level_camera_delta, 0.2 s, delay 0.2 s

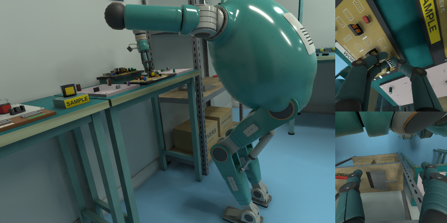R 369 -86 1343, 0 100 1, -62 1 -79, 126, tips 0 -75 146, 12 74 147, -12 74 147. L -124 93 1134, 5 100 -2, -36 4 93, 4, tips 0 8 145, 12 -15 147, -12 -11 147. Base. Camera 949, -4 29 96, 99 12 0

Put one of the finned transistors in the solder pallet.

R500500500 L500504500500500500496t500493497i500500500m500510496 B500500500
